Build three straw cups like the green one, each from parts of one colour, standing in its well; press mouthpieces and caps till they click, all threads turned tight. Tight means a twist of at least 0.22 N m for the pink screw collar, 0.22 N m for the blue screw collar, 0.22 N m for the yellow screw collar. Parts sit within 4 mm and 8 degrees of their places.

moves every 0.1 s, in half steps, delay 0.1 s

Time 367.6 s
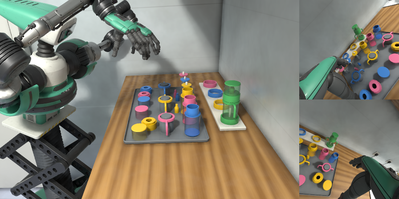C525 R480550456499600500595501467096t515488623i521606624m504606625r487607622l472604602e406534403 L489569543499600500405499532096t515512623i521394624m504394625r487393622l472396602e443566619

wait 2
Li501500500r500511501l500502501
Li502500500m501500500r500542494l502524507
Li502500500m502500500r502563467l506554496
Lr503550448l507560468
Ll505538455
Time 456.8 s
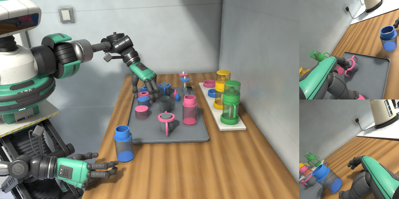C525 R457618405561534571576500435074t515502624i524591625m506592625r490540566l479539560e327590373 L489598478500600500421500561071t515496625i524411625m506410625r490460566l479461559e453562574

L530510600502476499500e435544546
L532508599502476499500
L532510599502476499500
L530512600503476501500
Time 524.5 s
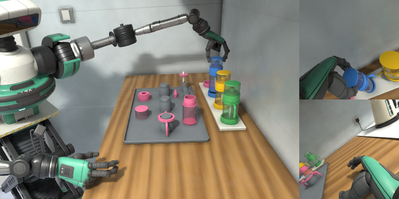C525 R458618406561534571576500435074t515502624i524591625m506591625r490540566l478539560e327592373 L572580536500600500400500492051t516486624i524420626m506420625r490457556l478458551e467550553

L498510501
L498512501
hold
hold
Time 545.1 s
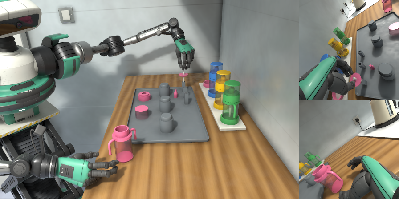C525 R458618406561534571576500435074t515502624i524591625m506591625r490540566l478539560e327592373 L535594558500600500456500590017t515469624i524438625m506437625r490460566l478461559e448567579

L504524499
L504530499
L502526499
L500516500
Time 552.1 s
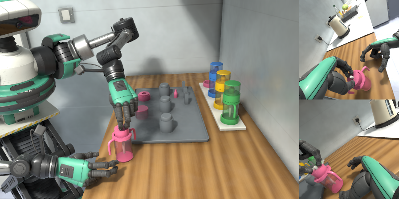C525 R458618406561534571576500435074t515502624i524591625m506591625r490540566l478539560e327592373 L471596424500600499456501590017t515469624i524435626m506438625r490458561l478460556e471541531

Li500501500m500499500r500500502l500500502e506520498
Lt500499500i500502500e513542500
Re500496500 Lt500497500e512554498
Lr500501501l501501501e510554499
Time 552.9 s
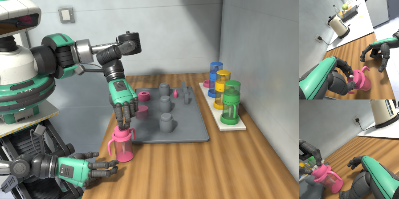C525 R458618406561534571576500435074t515502624i524591625m506591625r490540566l478539560e327592373 L471597424500600499456501590018t515470624i524437625m506437625r490459565l479461560e474557531

L500500500e501554489
Le498554488
Le495556485
L500500500e494558481
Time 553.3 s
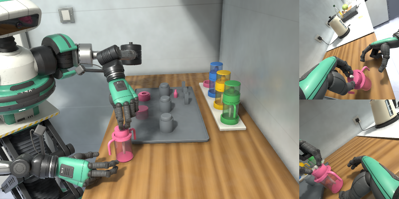C525 R458618406561534571576500435074t515502624i524591625m506591625r490540566l478539560e327591373 L471596424500600499457501590018t515470625i524437626m506437625r490460566l479461560e474569528

Le491560480
L501494504500498500500t500504500i500496500m500496500e489552480
L503470510500494500500t500509500i500490500m500491500e495518485
L505458523502484499500t500514500i500485500m500486500
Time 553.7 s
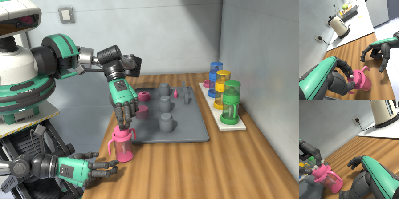C525 R458618406561534571576500435074t515502624i524591625m506591625r490540566l478539560e327591373 L472596424500600499456501590020t515471625i524436626m506436625r490460566l479461560e472581525

L513478555502464499500t500517500i500484500m500483500
L523506583500444500500t500517500i500484500m500483500e499482568
L525518597500436500500m500489500e494482578
L526520599500434500500
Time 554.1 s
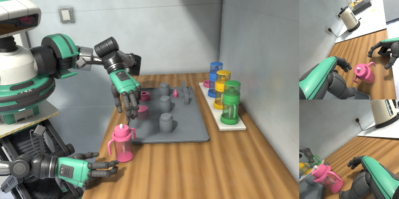C525 R458618406561534571576500435074t515502624i524591625m506591625r490540566l478539560e327591373 L475592435500600499435501576058t515489625i524417626m506416625r490460566l479461560e472579531

L523522598503434501500
L519522599503436501500
L517520599503436501500
L516520600501436502500
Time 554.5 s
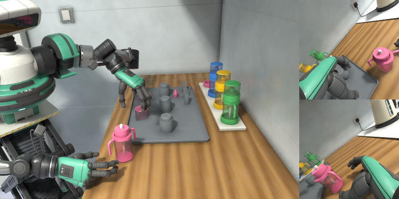C525 R458618406561534571576500435074t515502624i524591625m506591625r490540566l478539560e327591373 L480596456500600499407501537069t515495625i524411626m506411625r490460566l479461560e469576546

L514522601503436501500
L511522599503434501500
L511522599503434501500
L509520600503436501500
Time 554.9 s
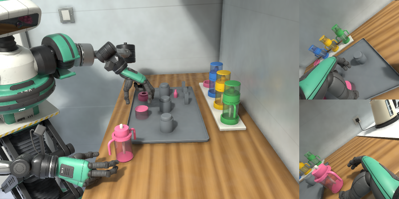C525 R458618406561534571576500435074t515502624i524591625m506591625r490540566l478539560e327591373 L483601478500600499401500490069t515495625i524411626m506411625r490460566l479461560e464572558

L510520602501436502500
L508522603501436502500
L505522601503436501500
L503520600503436501500
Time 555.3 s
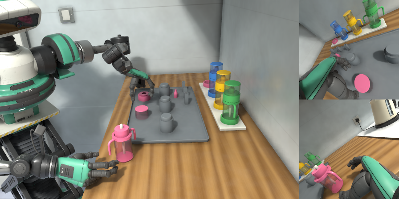C525 R458618406561534571576500435074t515502624i524591625m506591625r490540566l478539560e327591373 L485605499500600499417500445069t515495625i524411626m506411625r490460566l479461560e457563570

L501520601501434502500
L498520599500434500500
L497520600500434500500e453458530
L495518596501438502500e456466525
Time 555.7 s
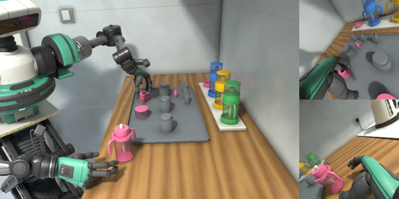C525 R458618406561534571576500435074t515502624i524591625m506591625r490540566l478539560e327591373 L485610521501600500452500412069t515495625i524411626m506411625r490460566l479461560e447552579

L495516582501448502500e464474518
L497510562502460499500
L498506532502478499500
L499502509
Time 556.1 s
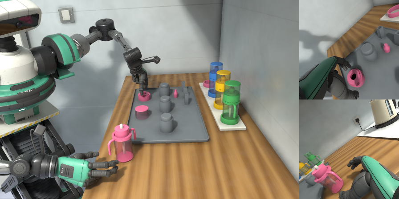C525 R458618406561534571576500435074t515502624i524591625m506591625r490540566l478539560e327591373 L484613539501600500490500400069t515495625i524411626m506411625r490460566l479461560e439546583

hold
hold
hold
L500516500
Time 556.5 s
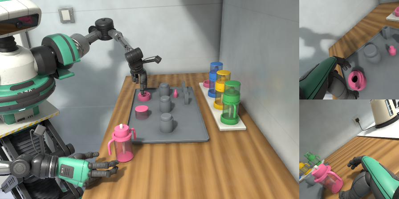C525 R458618406561534571576500435074t515502624i524591625m506591625r490540566l478539560e327591373 L484614540500600500493500400069t515495625i524411626m506411625r490460566l479461560e439545583

L502534499
L502540499
L500534500t500498500i500502500m500503500
L500520500t500492500i500508500m500508500
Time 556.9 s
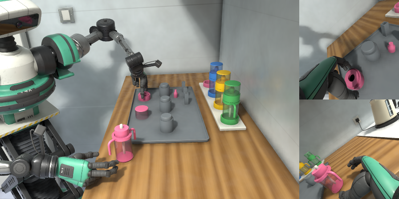C525 R458618406561534571576500435074t515502624i524591625m506591625r490540566l478539560e327591373 L484619540500600500493500400069t515495625i524411626m506411625r490460566l479461560e440547583

Lt500489500i500511500m500512500
Lt500489500i500511500m500507500
Lt500501500i500500499m500500499
Lt501492499i499502499m500502499r500500499l500500499
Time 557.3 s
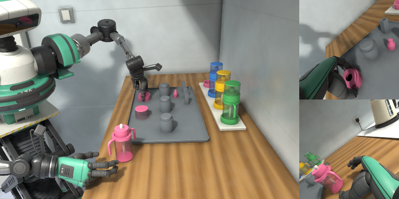C525 R458618406561534571576500435074t515502624i524591625m506591625r490540566l478539560e327591373 L484622540500600500493500400056t515490625i524419626m506419626r490460566l479461560e441547582

Lt501484498i499506499m500506498r500500497l500500497
Lt502479497i499509499m500509498l501500497
L500494500i499510500r500500497
L501466502t501480497i499512499m500512498r500500497l501499497
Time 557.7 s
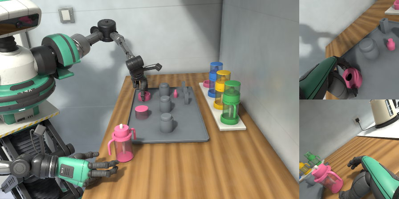C525 R458618406561534571576500435074t515502624i524591625m506591625r490540566l478539560e327591373 L484622540500600500493500400054t515488624i524418625m506419625r490460564l479461557e441547582

L500434500
L503410491i499512499r500500497l500500498e489470497
L508406479500504500500t501479497r500499497l500500498e498462488
L514428466501526502500e503476491
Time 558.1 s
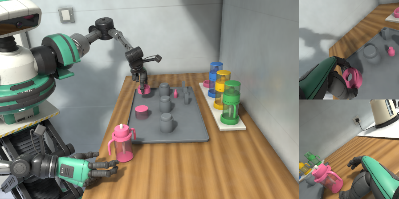C525 R458618406561534571576500435074t515502624i524591625m506591625r490540566l478539560e327591373 L485610539501600500493500400054t515488624i524419625m506420625r490460560l479460554e439543583

L520454458501552502500e503494497
L523472448500564500500r500499498l500499498
L528480443499564498500
L528486436500564500500
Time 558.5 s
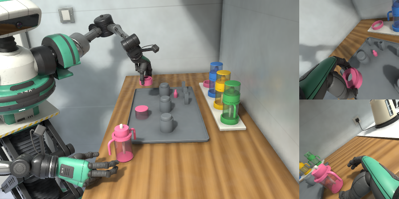C525 R458618406561534571576500435074t515502624i524591625m506591625r490540566l478539560e327591373 L489598530500600500462500407054t515488624i524419625m506420625r490459558l479460552e440541581

L529488434500564500500r499499499l500499499
L529490434499564498500
L525490435497564499500
L521488434498564501500
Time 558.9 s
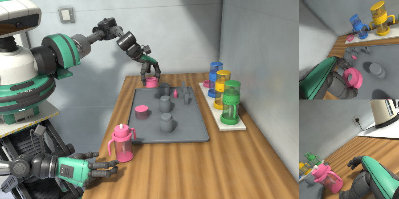C525 R458618406561534571576500435074t515502624i524591625m506591625r490540566l478539560e327592373 L495595516500600501424500435054t515488624i524419625m506420625r490458556l478459551e444545579

L516488434499566498500
L513490435499566498500
L508490434497558499500
L502490434497526499500
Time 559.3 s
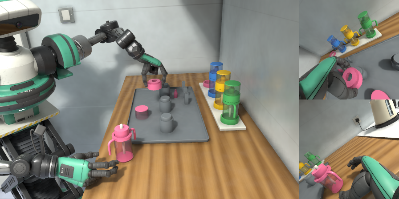C525 R458618406561534571576500435074t515502624i524591625m506591625r490540566l478539560e327591373 L499593502500600501402500478054t515488624i524419625m506420625r490458556l478458551e447549578

L499492437498492501500e583626425
L497496440499474503500e582630402
L491496446500474500500e558566414
L486496458500480500500e535500440
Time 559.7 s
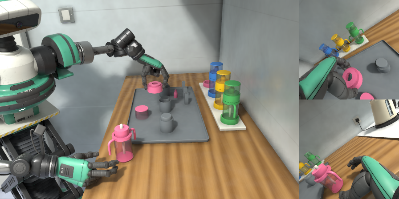C525 R458618406561534571576500435074t515502624i524591625m506591625r490540566l478539560e327591373 L499591489499600500402499482054t515488624i524419625m506420625r490458556l478458551e461569565

L487494466500482500500e524466465
L488494470500484500500e519450469
L489496472500484500500e515446474
L491496471500482500500e514448470
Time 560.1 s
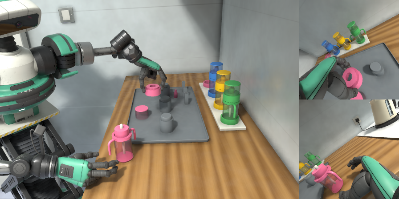C525 R458618406561534571576500435074t515502624i524591625m506591625r490540566l478539560e327592373 L496591481500600500405500469054t515488624i524419625m506420625r490458556l478458551e467565555

L491496471500482500500e512452467
L481496456500476500500e516436444
Re500498500 L470494432501462502500e513410410
L462490416501450502500e505402381
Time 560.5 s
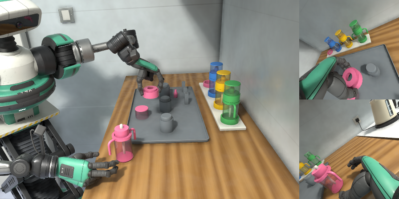C525 R458618406561534571576500435074t515502624i524591625m506591625r490540566l478539560e327591373 L494590473500600500411500455054t515488624i524419625m506420625r490458556l478458551e470553546

L457488407500444500500e492412366
L454490403500442500500e478428362
L452490402500442500500e465444360
L451490400500442500500e454460364
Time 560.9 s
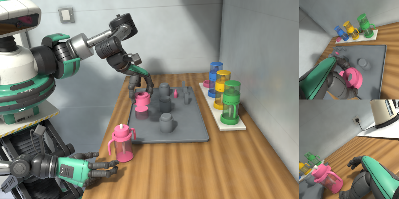C525 R458618406561534571576500435074t515502624i524591625m506591625r490540566l478539560e327591373 L485588454500600500436500423054t515488624i524419625m506420625r490458556l478458551e469534518

L453490400498442501500e440468368
L454494403499444503500t500479497m500510498r500499500e430480375
L458500415501448502500e428496387
L468512433500460500500e438508411
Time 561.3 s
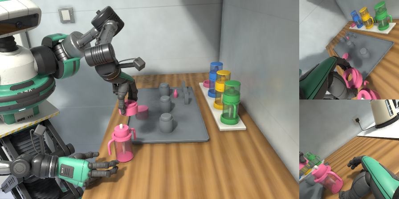C525 R458618406561534571576500435074t515502624i524591625m506591625r490540566l478539560e327591373 L475586433500600501474501403054t515488624i524419625m506420625r490458556l478458551e456527490

L481528460497480499500e468514452
L493536485e495516485
L500522500498500501500e503506495
hold
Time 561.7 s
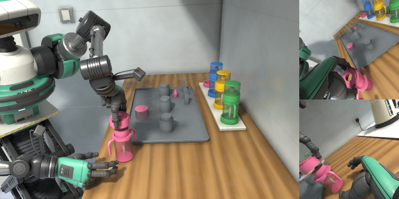C525 R458618406561534571576500435074t515502624i524591625m506591625r490540566l478539560e327591373 L471591423501600501493501400054t514488624i524419625m506420625r490457556l478458551e448530477

L498498501
hold
hold
hold
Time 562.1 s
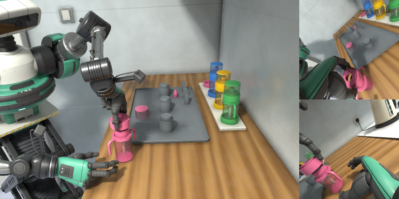C525 R458618406561534571576500435074t515502624i524591625m506591625r490540566l478539560e327591373 L471592423500600500493500400054t514488624i524419625m506420625r490457556l478458551e448530477

L503500501
hold
hold
L502502499
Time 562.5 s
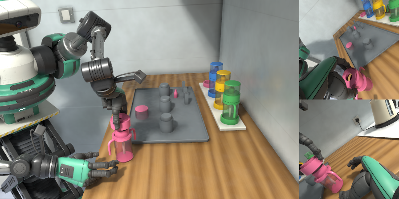C525 R458618406561534571576500435074t515502624i524591625m506591625r490540566l478539560e327591373 L471592423500600500493500400054t514488624i524419625m506420625r490457556l478458551e448530477

L502508499
L500510500
L500510500
L500512500
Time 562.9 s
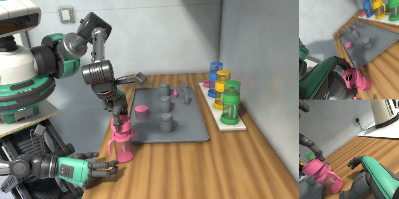C525 R458618406561534571576500435074t515502624i524591625m506591625r490540566l478539560e327591373 L471594423500600500493500400054t514488624i524419625m506420625r490457556l478458551e448531476

L500512500
L500508500
hold
Lt502479497
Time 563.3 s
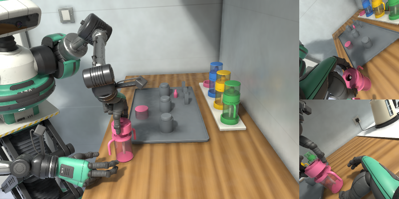C525 R458618406561534571576500435074t515502624i524591625m506591625r490540566l478539560e327591373 L471596423500600500493500400054t514488624i524419625m506420625r490457556l478458551e449532476

hold
R501500504 Lt503474495i499513498m500513497
R515504520 L499504503t504461490i498520496m499519495l500500501
R532506540 L501512502t504457488i498522496m499521494
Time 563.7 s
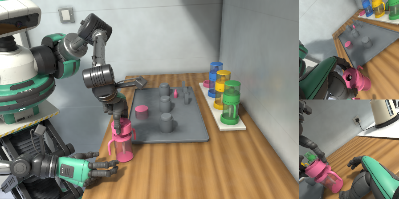C525 R458618406561534571576500435074t515502624i524591625m506591625r490540566l478539560e328591374 L471596423500600500493500400053t515488624i524419625m506420625r490457556l478458551e449532476

R542508552 L500516500t504456487i498523496m499522494
R543508554t500504500i500496500m500497500 L500514500500504500500l501500500
R539508550t500506500l500500499 L500508500500524500500
R535506543t501518500i499490501m500492500r500500498l501500497 L500508500500550500500
